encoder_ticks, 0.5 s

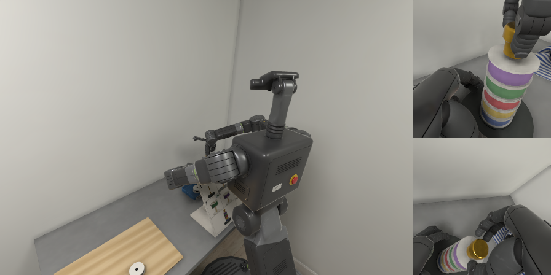R joints 85 18 -105 84 51 -84 110, 550 -96 160, 0 0 -100, 81 -58 0, 38, tips 16 21 125, 24 74 126, 6 74 125, -10 41 60, -22 40 54. L joints 53 13 -86 57 58 -10 57, 554 -74 28, -5 -67 -74, -99 15 -7, 88, tips 15 4 124, 23 -99 126, 7 -99 125, -10 -40 66, -22 -39 59. Torso joints 397. Base. Camera -401 576 828, 75 -52 -41, -54 -84 6
3017,2251,851,3007,2625,1089,3305,38,16,21,125,24,74,126,6,74,125,-10,41,60,-22,40,54,2647,2199,1067,2702,2702,1932,2695,88,15,4,124,23,-99,126,7,-99,125,-10,-40,66,-22,-39,59,397,0,0,2048

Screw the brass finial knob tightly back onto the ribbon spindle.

3079,2409,764,3087,2692,1575,2707,38,15,20,125,23,74,126,6,73,125,-10,40,65,-21,39,59,2641,2198,1073,2698,2690,1936,2693,72,8,-2,125,23,-99,126,6,-98,126,-10,-40,66,-21,-40,59,395,0,0,2048
